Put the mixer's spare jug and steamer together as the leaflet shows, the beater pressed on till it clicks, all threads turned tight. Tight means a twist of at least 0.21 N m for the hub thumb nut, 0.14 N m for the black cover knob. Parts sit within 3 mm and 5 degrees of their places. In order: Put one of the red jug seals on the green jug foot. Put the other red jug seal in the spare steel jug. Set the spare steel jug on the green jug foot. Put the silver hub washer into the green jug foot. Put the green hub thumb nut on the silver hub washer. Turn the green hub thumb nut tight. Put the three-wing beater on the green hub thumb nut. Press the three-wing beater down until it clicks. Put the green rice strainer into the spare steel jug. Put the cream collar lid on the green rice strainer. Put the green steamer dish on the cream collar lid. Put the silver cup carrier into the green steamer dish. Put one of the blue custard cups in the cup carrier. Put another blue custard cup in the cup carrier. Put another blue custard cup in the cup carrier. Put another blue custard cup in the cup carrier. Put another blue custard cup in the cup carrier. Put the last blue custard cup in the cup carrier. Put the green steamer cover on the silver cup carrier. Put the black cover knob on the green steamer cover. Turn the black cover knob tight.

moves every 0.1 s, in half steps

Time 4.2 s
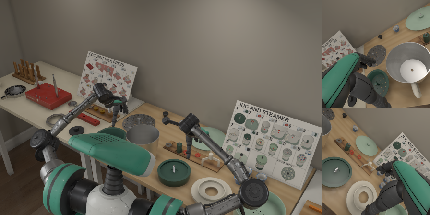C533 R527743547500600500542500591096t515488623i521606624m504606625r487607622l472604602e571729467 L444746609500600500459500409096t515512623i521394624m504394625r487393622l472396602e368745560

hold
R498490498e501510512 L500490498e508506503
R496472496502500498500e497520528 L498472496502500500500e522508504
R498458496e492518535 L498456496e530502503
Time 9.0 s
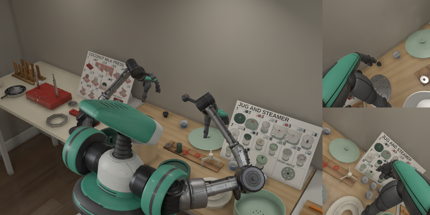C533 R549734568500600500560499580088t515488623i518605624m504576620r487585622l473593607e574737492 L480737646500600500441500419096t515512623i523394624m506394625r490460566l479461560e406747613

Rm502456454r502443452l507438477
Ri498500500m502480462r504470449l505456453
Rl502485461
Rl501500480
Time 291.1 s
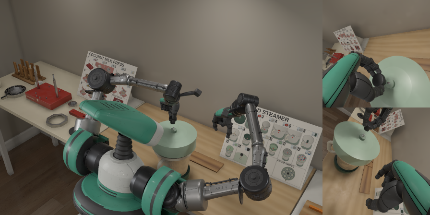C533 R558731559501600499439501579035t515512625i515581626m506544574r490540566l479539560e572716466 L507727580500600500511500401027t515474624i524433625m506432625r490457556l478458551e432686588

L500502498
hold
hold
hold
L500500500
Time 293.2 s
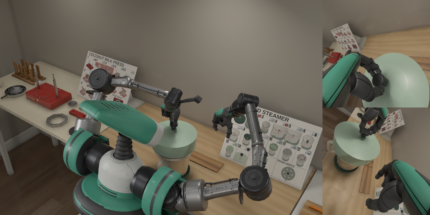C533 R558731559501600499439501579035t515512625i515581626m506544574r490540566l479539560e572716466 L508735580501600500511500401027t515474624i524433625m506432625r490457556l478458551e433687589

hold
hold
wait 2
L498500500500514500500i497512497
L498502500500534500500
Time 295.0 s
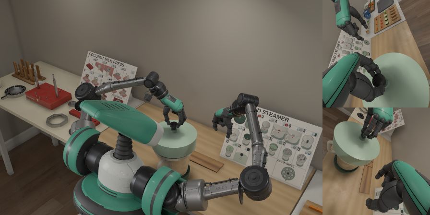C533 R558731560501600499439501579035t515512625i515581626m506544574r490540566l479539560e572716466 L508735580500600501408500538027t516475624i523433626m506432625r490457556l478458551e411717610

L500502500498606500500
L500502500498606500500t500480494m501508497
L500502500498606500500e593516492
L502502500500606500500
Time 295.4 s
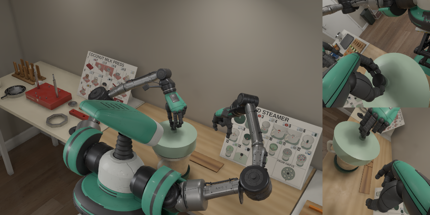C533 R558731560501600499439501579035t515512625i515581626m506544574r490540566l479539560e572716466 L508735580501600500458500591027t515475624i523433626m506432625r490457556l478458551e426722611

L502502500500606500500
L500502498500604500500t500485496i499509498m500506498e594496468
L500502498500588502500t500495499i500503499m500502499e566464465
Re500500500 L500502496502570502500t500501500i500499500m500499500e530422461
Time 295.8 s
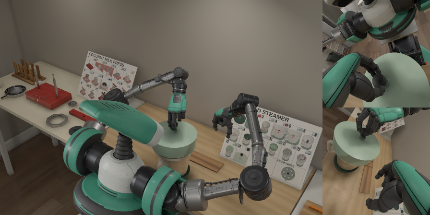C533 R558732560501600499439501579035t515512625i515581626m506544574r490540566l479539560e572716466 L508735580501600500526500596028t515476624i523433626m506432625r490457556l478458551e443721605

L500502496502560502500i500498500m500499500e511390449
L500500498500532500500t500501500i499498500m500498500e495390447
L502496500500468500500t499501500i500497500m500497500
L500496502500414500500t499505500i500494500m500494500r500501501l500501501e428500531
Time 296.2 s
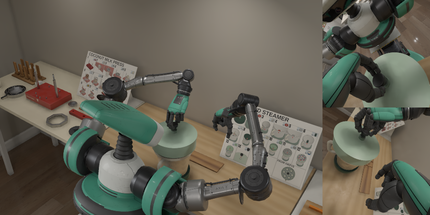C533 R558731559501600499439501579035t515512625i515581626m506544574r490540566l479539560e572716466 L508735580500600500542500591034t516478625i523430626m506430625r490457556l478458551e442702598

L496498504500392500500i500494500r500501502l500500503e416542555
L496496504500388500500t500503500i500496500r500502506l500501504e410550553
L498496500500386500500i501499500r500501504
L500494498500384498500r500503504l501502505
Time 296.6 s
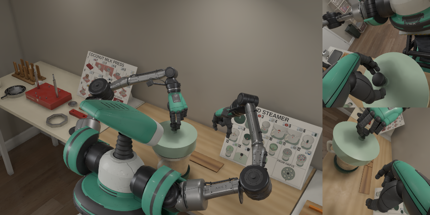C533 R558731560501600499439501579035t515512625i515581626m506544574r490540566l479539560e572715466 L508735581499600501466499594043t515482625i523424626m507425625r490459561l478459555e424708607

L498496496500384498500r500502503l501502503
L498496498498386498500r500501503l501501503e410464480
L500498500498386498500
L500500500500388498500r500499502
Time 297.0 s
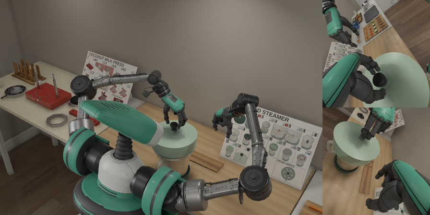C533 R558732560501600499439501579035t515512625i515581626m506544574r490540566l479539560e572716466 L508735580499600500409499541043t515482625i524424626m507425625r490461564l479461559e406702603

L500498498500390498500l500500501e461434448
L500498498502390498500e487434448
L500498498502388500500e518454466
L502498498502386498500r500500501e550474485
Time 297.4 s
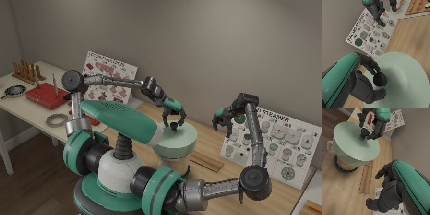C533 R558731559501600499439501579035t515512625i515581626m506544574r490540566l479539560e572715466 L507735580499600500406499465043t515482625i524424626m507425625r490460565l479461560e403690594

L504500500502386498500e577488496
L504498500502386498500e597494498
L504498498502386500500
L502496498502386500500
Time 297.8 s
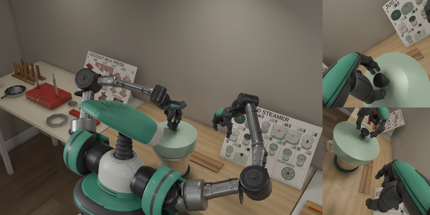C533 R558732560501600499439501579035t515512625i515581626m506544574r490540566l479539560e572716466 L508735580500600499460499408043t515482625i524424626m507425625r490460566l479461560e419687593

L500496498502388500500
L500498498502388500500e583472436
L502500498502386500500
L502498498502386500500t500496500i500505500m500504500
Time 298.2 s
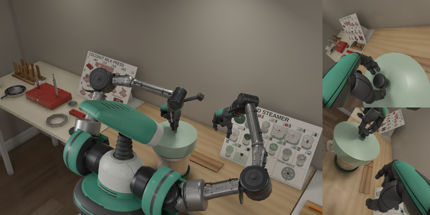C533 R558732560501600499439501579035t515512625i515581626m506544574r490540566l479539560e572716466 L508735580501600500538499408043t515482625i524424626m507425625r490460566l479461560e436682581

L500498498500388502500t500495500i500506500m500505500e568496445
L500500500500402502500t500495500i500506500m500505500e552484431
L500496500502442500500t500495500i500506500m500505500
Lt500501500i500506500m500505500
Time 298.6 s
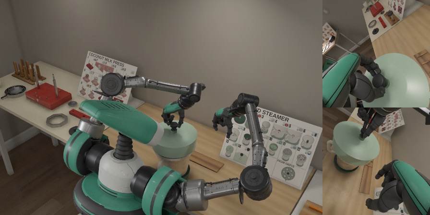C533 R558731560501600499439501579035t515512625i515581626m506544574r490540566l479539560e572715466 L508735580500600500586500450031t515477625i524432626m506431625r490460566l479461560e447680570

L498500500500498500500i500507500m500505500
Lt500493499i499503499m500501500
Lt501483496i499505498m500503498r500500498l500500498
L502500498500514500500t502476494i499507497m499506497r500500497l501500497
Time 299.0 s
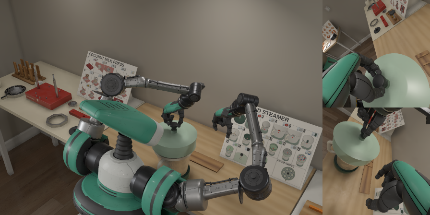C533 R558731560501600499439501579035t515512625i515581626m506544574r490540566l479539560e572716466 L508735580500600500587500451029t515477624i524434626m507432625r490460566l478461559e447680570

L500502500500552500500i499509497m499508497r500500497e471488505
L498504504500590500500i498512497m500510497r500500497l501499497
L498504504500610500500r500500497e434498549
L500504504500612500500i498511497m500509497r500500497l500500498
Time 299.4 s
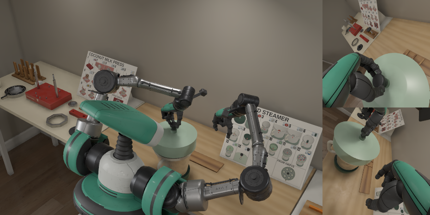C533 R558731559501600499439501579035t515512625i515581626m506544574r490540566l479539560e572716466 L508735580500600500550500413027t516475624i524434626m506433625r490460561l479460555e438678575

L500504504498612500500r500500497l500500498
L500504502500612500500e422536576
L500504502500614500500m500508497r500499498l500499498
L500504502500614500500
